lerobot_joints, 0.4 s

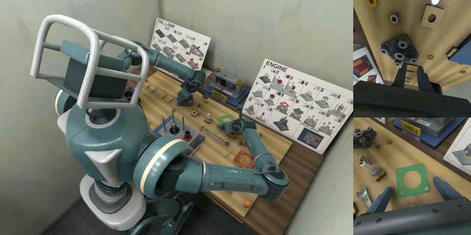R joints 64 51 -89 92 -92 29 -22, 540 -153 31, 40 57 -72, 82 -57 0, 100. L joints 95 7 -118 74 -90 92 -25, 502 121 87, 0 50 -87, -100 0 0, 25. Torso joints 356. Base. Camera -129 -464 947, 45 46 -77, 66 -75 -7
{"right_j1.pos": 64.5, "right_j2.pos": 50.6, "right_j3.pos": -89.4, "right_j4.pos": 92.2, "right_j5.pos": -91.7, "right_j6.pos": 29.1, "right_j7.pos": -21.8, "right_grip.pos": 91, "left_j1.pos": 95.2, "left_j2.pos": 7.4, "left_j3.pos": -118.3, "left_j4.pos": 74.4, "left_j5.pos": -89.8, "left_j6.pos": 92.1, "left_j7.pos": -24.5, "left_grip.pos": 23, "t1.pos": 355.6, "forward.pos": 0.0, "left.pos": 0.0, "turn_left.pos": 0.0}

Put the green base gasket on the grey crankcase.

{"right_j1.pos": 64.3, "right_j2.pos": 50.6, "right_j3.pos": -89.4, "right_j4.pos": 92.1, "right_j5.pos": -91.6, "right_j6.pos": 28.9, "right_j7.pos": -22.0, "right_grip.pos": 84, "left_j1.pos": 95.2, "left_j2.pos": 7.4, "left_j3.pos": -118.3, "left_j4.pos": 74.4, "left_j5.pos": -89.8, "left_j6.pos": 92.2, "left_j7.pos": -24.6, "left_grip.pos": 23, "t1.pos": 355.5, "forward.pos": -0.1, "left.pos": 0.0, "turn_left.pos": 0.0}
